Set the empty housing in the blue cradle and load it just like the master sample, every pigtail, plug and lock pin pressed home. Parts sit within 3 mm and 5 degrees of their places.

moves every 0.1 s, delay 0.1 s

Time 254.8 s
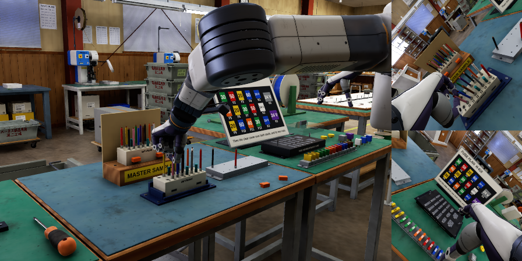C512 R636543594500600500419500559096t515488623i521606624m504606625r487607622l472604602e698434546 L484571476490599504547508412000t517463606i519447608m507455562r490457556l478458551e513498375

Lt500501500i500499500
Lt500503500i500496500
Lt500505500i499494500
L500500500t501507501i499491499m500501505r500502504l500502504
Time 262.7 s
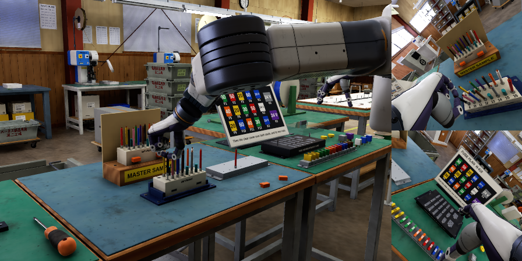C512 R636543594500600500419500559096t515488623i521606624m504606625r487607622l472604602e698435545 L481568472493600505583508445000t518463605i519447607m507455563r490458556l478458550e513502375

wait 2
L500504500t502483490i504515489r500499500
L500507500t502481488i504517487
L500510500i504518487
L500512500t502480488
L500512499t503480488
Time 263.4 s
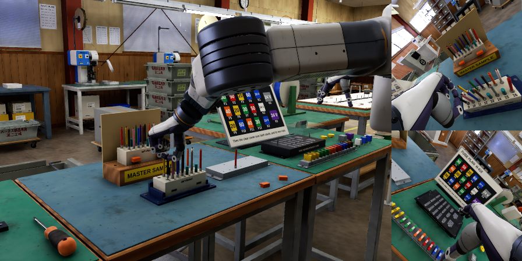C512 R636543594500600500419500559096t515488623i521606624m504606625r487607622l472604602e698435545 L481570472493600505583509445000t518463605i519447607m507455563r490457556l478458550e513503376

L500512499
L500512498
hold
L500503499
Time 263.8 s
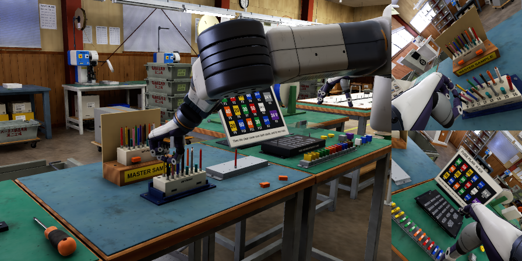C512 R636543594500600500419500559096t515488623i521606624m504606625r487607622l472604602e698435545 L481571472493600505583509445000t517463605i519447607m507455563r490457556l478458550e513503376

L500499500t502485492i503515490
L499498500t501495497i501506497
Lt500501500i500499500
Lt500504501i500497500
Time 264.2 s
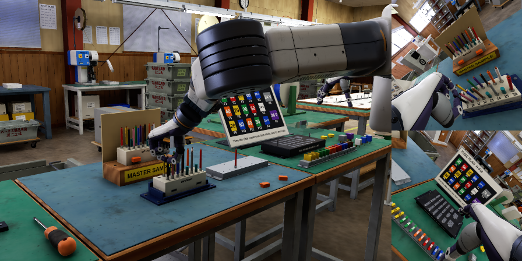C512 R635543594500600500419500559096t515488623i521606624m504606625r487607622l472604602e698435545 L481571472493600504583508445000t517463606i519447608m507455563r490457556l478458550e513503376

Lt500505501i500494500
Lt500507500i499491500m500501505r500502503l500502504
Lt501502500i499493500m500502507r500501503l500501503
Li499497500m500502507r500502507l501502506
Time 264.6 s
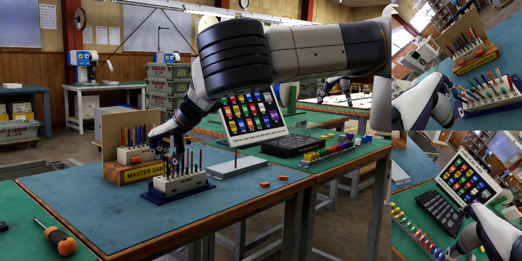C512 R636543594500600500419500559096t515488623i521606624m504606625r487607622l472604602e698435545 L481571472493600504583508445007t517469606i519439608m507455565r490458558l478459552e513503376

Lt500499500m500500506r500500504l501501503
Lm500500505r500501503l500500502
Lr500500502l500500502
hold
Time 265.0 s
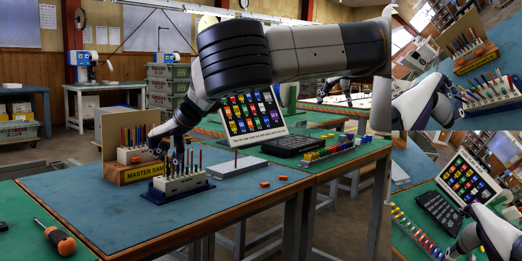C512 R636543594500600500419500559096t515488623i521606624m504606625r487607622l472604602e698435545 L481571472493600504583508445006t517468606i518438608m507457572r490459562l478460556e513503376

Lr500500502
Lr500500502l500500502
L501493501
L502482502r500501501
L509477510500502500500
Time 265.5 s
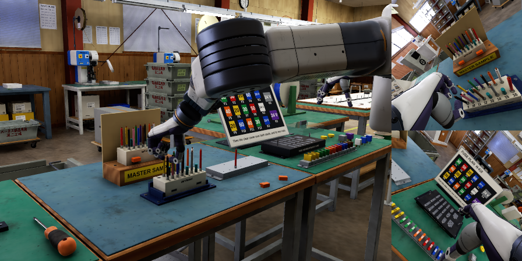C512 R636543594500600500419500559096t515488623i521606624m504606625r487607622l472604602e698435545 L481568473493600505583508445006t517468606i518438608m507457574r490459566l478460559e513502376

L522484523500506500500
L534495535500510500500
L540502542500511500500e488501532
L542504544500512500500
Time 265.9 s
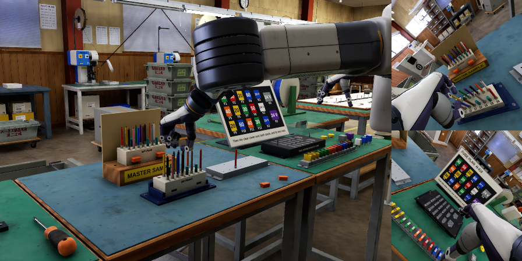C512 R636543594500600500419500559096t515488623i521606624m504606625r487607622l472604602e698434545 L492564484494600505577508436006t517468606i518438608m507457574r490460566l478460559e510502384

L542503544500512500500
L542504543500512500500
L542503544500511500500
L542504543500511500500
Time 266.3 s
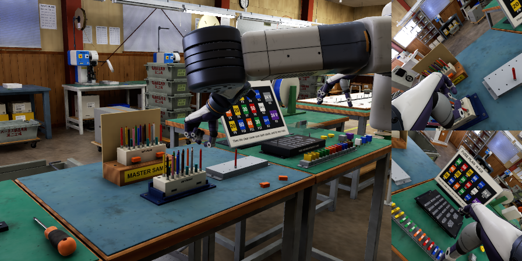C512 R636543594500600500419500559096t515488623i521606624m504606625r487607622l472604602e698434546 L507565499494600506567509426006t517468606i518438608m507457574r490460566l478460559e507503396

L542504544500512500500
L542504543500512500500
L541504542500512500500
L535511536501510500500
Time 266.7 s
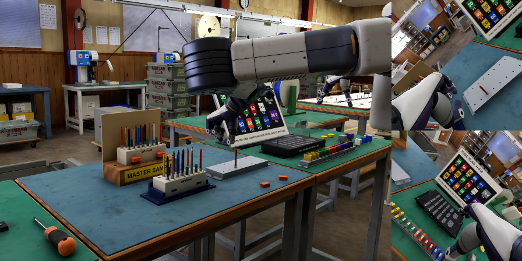C512 R636543594500600500419500559096t515488623i521606624m504606625r487607622l472604602e698434546 L523567516495600506554508417006t517468606i518438608m507457574r490460566l478460559e506506414

L525522526501507500500
L513529513
L505526505
L501517501
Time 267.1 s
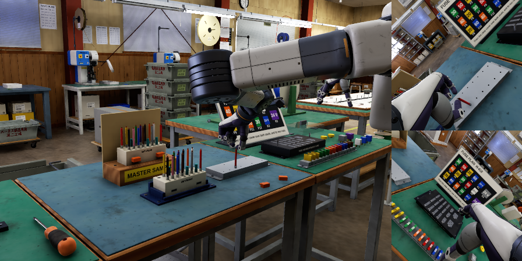C512 R636543594500600500419500559096t515488623i521606624m504606625r487607622l472604602e698434546 L532575526496600507547508412006t517468606i518438608m507457574r490460566l478460559e508512427

L500508500
hold
hold
hold
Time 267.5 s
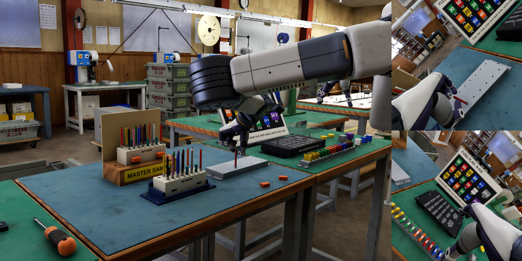C512 R636543594500600500419500559096t515488623i521606624m504606625r487607622l472604602e698434546 L532579526496600508547509412006t517468606i518438608m507457574r490460566l478460559e509515427

L499500499
L499499499t500495500i500505500
hold
hold
Li500505500
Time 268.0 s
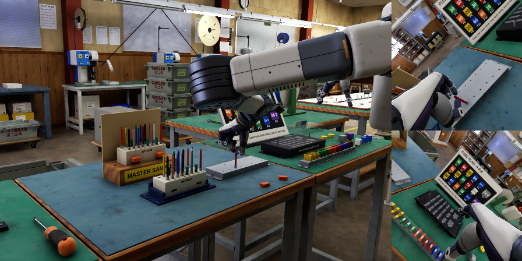C512 R636543594500600500419500559096t515488623i521606624m504606625r487607622l472604602e698434546 L532578526496600508548509412000t517464606i518442608m507457574r490460566l478460559e509515427

Li500505500
Lt500499500i501505500
Lt500500499i500502499
Lt501494496i501506495m500500498r500499498l501500498
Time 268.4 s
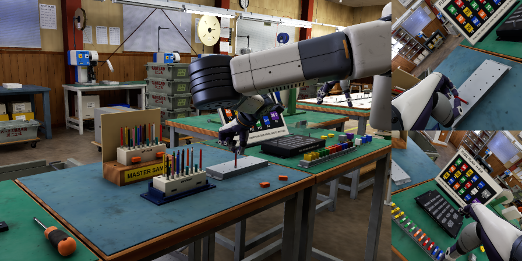C512 R636543594500600500419500559096t515488623i521606624m504606625r487607622l472604602e698434546 L532578526496600508548509412000t517464606i519446608m507457574r490460566l478460559e509514427

Lt502488492i503511491m500500497r500500497
Lt502486492i503512492m500500497l501500497
L500499500i503513493m500500497r500500497
L500491500t502486493m500500497r500500497l501500498
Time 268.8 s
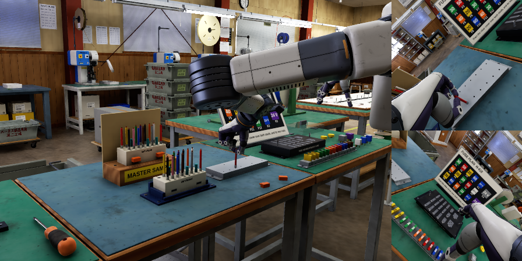C512 R636543594500600500419500559096t515488623i521606624m504606625r487607622l472604602e698434546 L532578526496600508548509412000t517463605i519447607m507457571r490460563l479460557e509514427

L500481500t502486492i503513492m500500497r500500497l500500498
L500467500m500500497r500500497l500500498e495477499
L498458499
L490454492t502485491m500500497r500499497l500499498
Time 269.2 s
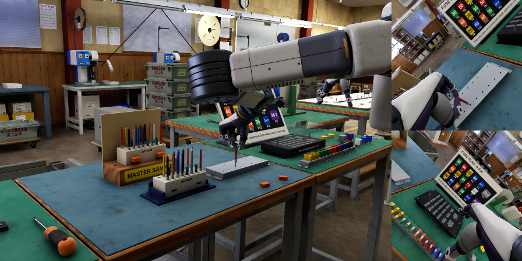C512 R636543594500600500419500559096t515488623i521606624m504606625r487607622l472604602e698434546 L532572526496600508548509412000t517463606i519447608m507457568r491460560l479460555e508510427

L480458483
L468468472
L460479465m500499498r499499499l500499498
L456488463
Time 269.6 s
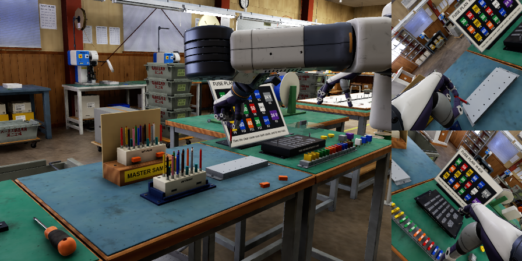C512 R636543594500600500419500559096t515488623i521606624m504606625r487607622l472604602e698434546 L523555518495600508548509412000t517463606i519447608m507456565r491459557l479459553e505498413

L455489463
L456489463r500499499
L456489462
L456489462
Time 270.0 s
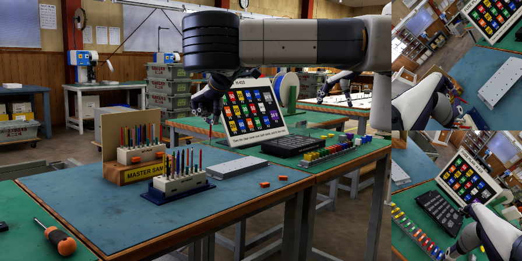C512 R635543594500600500419500559096t515488623i521606624m504606625r487607622l472604602e698434546 L508551505496600508547509412000t517463606i519447608m507456563r490458557l478459551e506496398

L455489462
L456489462
L455490462
L457494464e511495475
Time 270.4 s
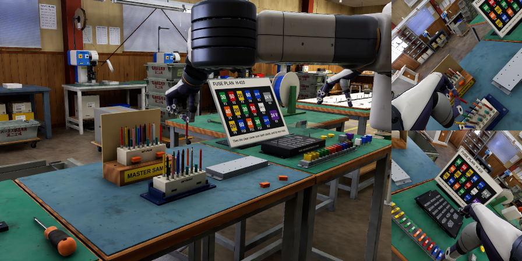C512 R636543594500600500419500559096t515488623i521606624m504606625r487607622l472604602e698434546 L491547490496600508547509412000t517463606i519447608m507456563r490458556l478459551e510494382

L460502466
L473518477
L487531489
L497532497
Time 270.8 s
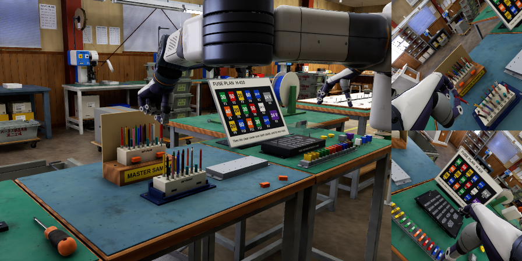C512 R636543594500600500419500559096t515488623i521606624m504606625r487607622l472604602e698434546 L475549477496600508547509412000t517463606i519447608m507456563r490458556l478459551e514495374

L499523500
L500512500
hold
hold
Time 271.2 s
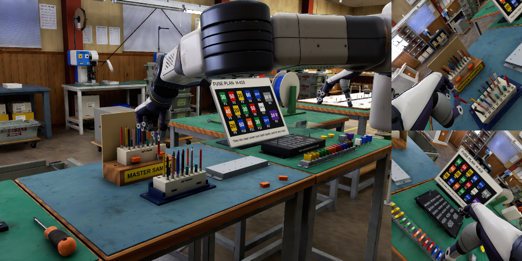C512 R636543594500600500419500559096t515488623i521606624m504606625r487607622l472604602e698434546 L475557477496600508547509412000t517463606i519447608m507456563r490458556l478459551e514497374

hold
hold
L500510500
L499520500
L500526500500500499500
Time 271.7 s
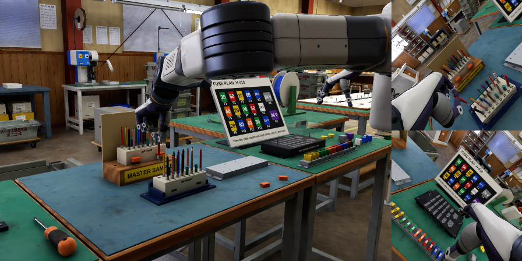C512 R636543594500600500419500559096t515488623i521606624m504606625r487607622l472604602e698434546 L475559476495600508548509412000t517463606i519447608m507456563r490458556l478459551e514498375

L500522500
L500517500
L500512499
hold
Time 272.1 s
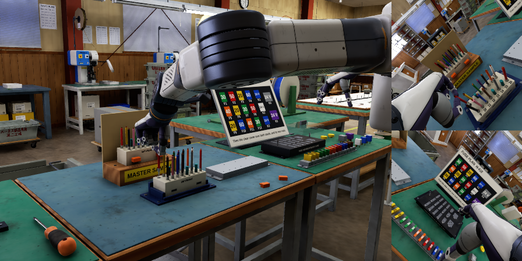C512 R635543594500600500419500559096t515488623i521606624m504606625r487607622l472604602e698434546 L475567476496600508548508412000t517463606i519447608m507456563r490458556l478459551e513501376

hold
L500502500
hold
hold
L500504499t504481488i504516489r500499500
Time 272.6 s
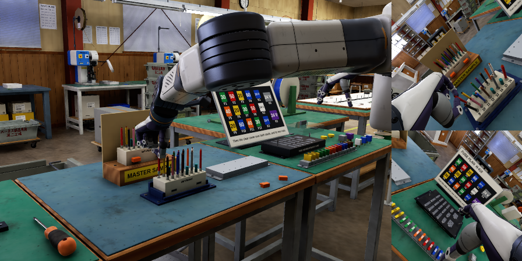C512 R636543594500600500419500559096t515488623i521606624m504606625r487607622l472604602e698434546 L475568476496600508548509412000t517463606i519447608m507456563r490458556l478459551e513501376

L500508499t504480487i504517488
L500511499t504479486i505519487
L500512499
L500512499
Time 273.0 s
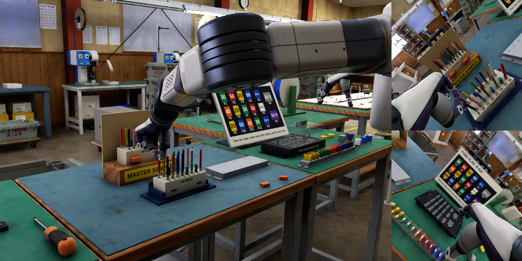C512 R636543594500600500419500559096t515488623i521606624m504606625r487607622l472604602e698434546 L475570476496600508548509413000t518463605i519447608m507456563r490457556l478459551e513501376

L500513499
L500513499
hold
L500504499
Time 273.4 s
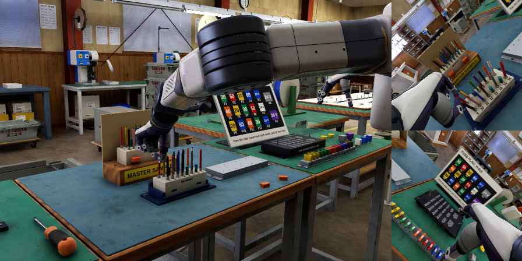C512 R636543594500600500419500559096t515488623i521606624m504606625r487607622l472604602e698434546 L475571476496600509548510413000t518462605i519447608m507456563r490457556l478459551e513502376

L499500500t502484491i503515490
L499499500t500495497i501506497
Lt500501500i500499500
Lt500503500i500497500
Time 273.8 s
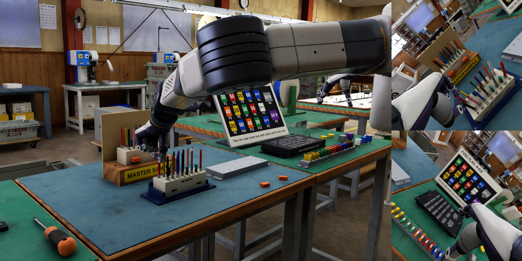C512 R636543594500600500419500559096t515488623i521606624m504606625r487607622l472604602e698434546 L475571476496600508548508412000t518462605i519447608m507456563r490457556l478459551e513502376

Lt500505500i499495500
Lt500508502i499491500m500501505r500501502l500500503
Lt500504501m500500506r500502506l500501503
Lt500501501i500496500m499500506r500501504l501502506
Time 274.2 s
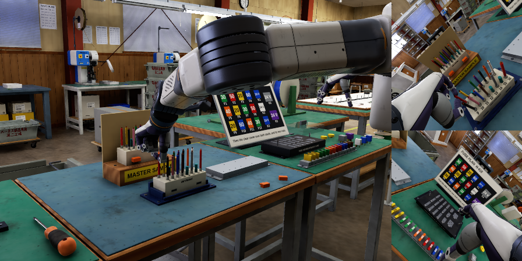C512 R636543594500600500419500559096t515488623i521606624m504606625r487607622l472604602e698434546 L475571476496600508548508412007t518469606i518439608m507456566r490458557l478459552e513502376

Lm499500506l500501504
Lr500500502
Lm500500504l500500502
Lm500500502r500500502
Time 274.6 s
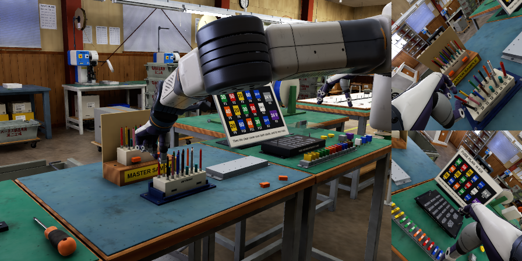C512 R636543594500600500419500559096t515488623i521606624m504606625r487607622l472604602e698434546 L475571476496600508548509412007t518469607i518437608m506456572r490458561l478460557e513502376

Lr500500502
Lr500500502l501500501
L500493500
L500481500r500500502
L504468502t498510500i498490500r500501501l500501501e501487496
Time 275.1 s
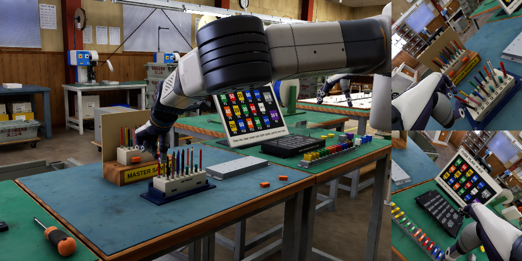C512 R636543594500600500419500559096t515488623i521606624m504606625r487607622l472604602e698434546 L475569476496600508548509412007t518469607i518437608m506457574r490459564l479460559e513501376

L511461504501499500500r500501501e502486494
L523469509502495499500t499509500i499492499e501489497
L536489514504489497500
L546508518505485495500
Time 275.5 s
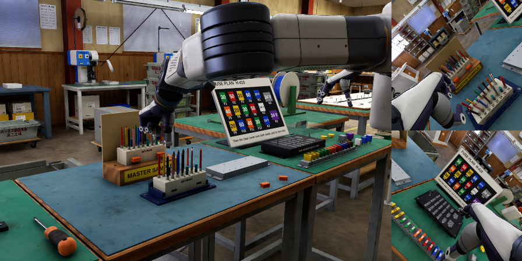C512 R636543594500600500419500559096t515488623i521606624m504606625r487607622l472604602e698434545 L481557479496599510551510415022t516479607i517428608m506456574r490460566l479461560e514497374

L552518519506484494500
L555519521506484495500
L556519521506483495500
L556518522506483495500
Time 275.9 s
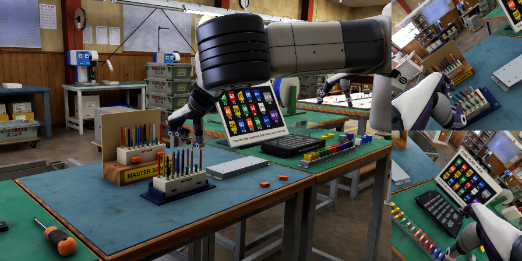C512 R635543594500600500419500559096t515488623i521606624m504606625r487607622l472604602e698434545 L501563487500599517569512429023t517479607i517427607m506456574r490460566l479461560e512504380

L555518521507483495500
L555518521507484495500
L555519521506484495500
L556519522506484495500e496521563
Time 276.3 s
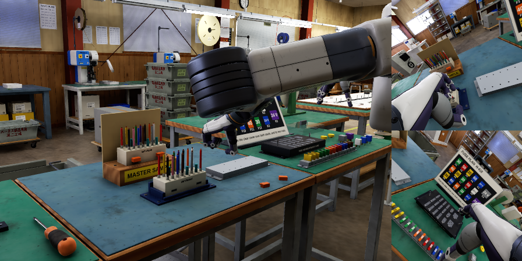C512 R636543594500600500419500559096t515488623i521606624m504606625r487607622l472604602e698434545 L520569494502597525582513445023t517479607i517427607m506456574r490460566l479461560e510514391

L556519521505484495500e494498578
L554517521506484496500e500492586
L553518521505484496500e511501586
L555519520505484495500e522508584
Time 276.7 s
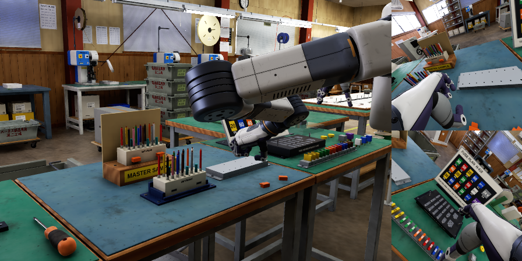C512 R636543594500600500419500559096t515488623i521606624m504606625r487607622l472604602e697434546 L544577504501594534594511467023t517479607i517427607m506456574r490460566l479461560e510518426

L555519520505483495500e531516578
L550519518505485496500e535516567
L540522515504489497500e532512552
L526522510503493498500e524505536
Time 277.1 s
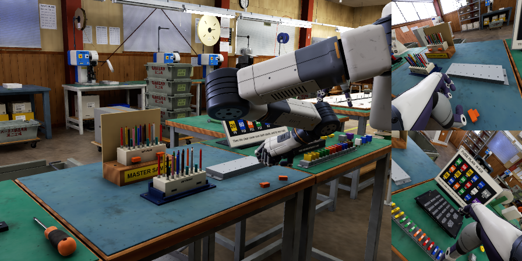C512 R636543594500600500419500559096t515488623i521606624m504606625r487607622l472604602e697434546 L563583511499592540599507486023t517479607i517427607m506456574r490460566l479461560e519523448

L512521504e514505517
L503517501500499499500
hold
hold
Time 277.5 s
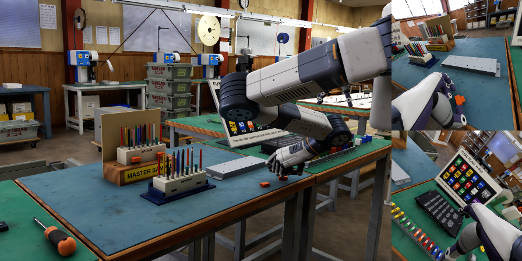C512 R636543594500600500419500559096t515488623i521606624m504606625r487607622l472604602e698434546 L569592514498590543600506493023t517479607i517427607m506456574r490460566l479461560e526526458

L500500500
hold
hold
hold
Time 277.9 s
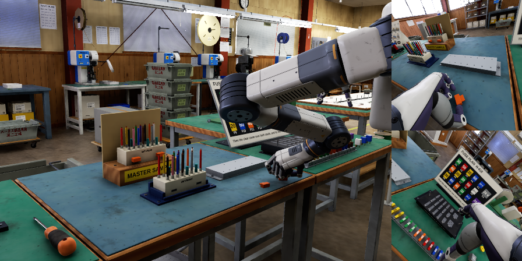C512 R636543594500600500419500559096t515488623i521606624m504606625r487607622l472604602e698434546 L569592514498591542600505493023t517479607i517427607m506456574r490460566l479461560e526526458

L499505500500499500500
L499509500
L499510500
L500507500
L500504500
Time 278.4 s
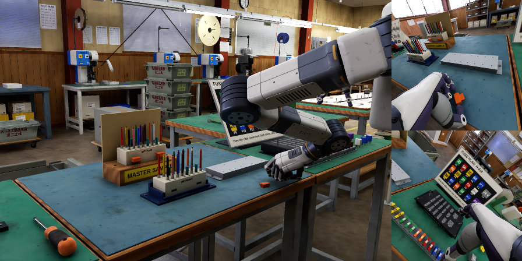C512 R636543594500600500419500559096t515488623i521606624m504606625r487607622l472604602e698434546 L569595514498591542600505494023t517479607i517427607m506456574r490460566l479461560e527527457

hold
L500502500500499500500
Lt500495500i500505500
hold
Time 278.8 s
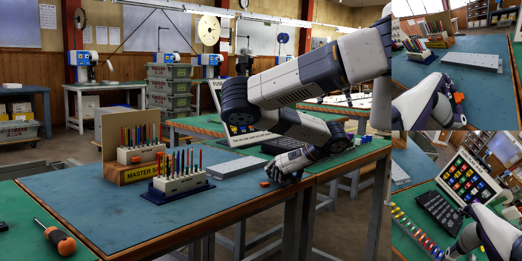C512 R636543594500600500419500559096t515488623i521606624m504606625r487607622l472604602e698434546 L569596514498590543600505494022t517479606i517427607m506456574r490460566l479461560e527527457

hold
Li501505500
L499501500
Lt500498500i501505500
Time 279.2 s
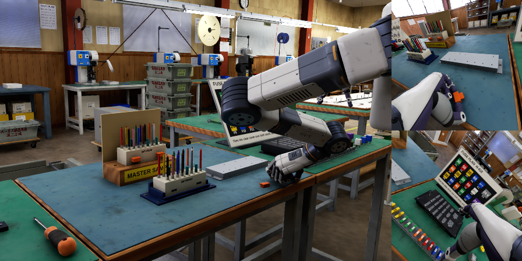C512 R636543594500600500419500559096t515488623i521606624m504606625r487607622l472604602e698434546 L569596514498590543600505494014t518474606i518434608m506456574r490460566l479461560e527528458

Lt500497500i500505500
Lt500499499i500502499
Lt500494498i501506497m500500497r500500498l500499498
Lt500490496i502510495r500500497l501500497
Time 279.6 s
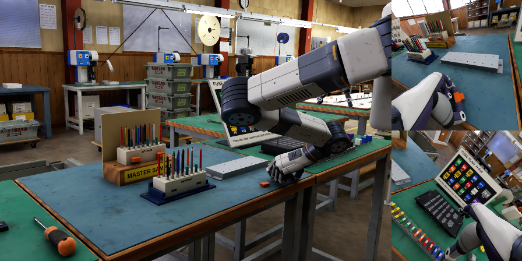C512 R636543594500600500419500559096t515488623i521606624m504606625r487607622l472604602e698434546 L569596514498590543600505494013t518474606i518436608m506456574r490460566l479461560e527528458

Lt500493498i501507497m500500497l501499497
Lt500492497i502509496m500500497r500500497l501499497
Lt500491496i502510495m500500497r500500497
Lt500490495i502511494m500500497l500500498
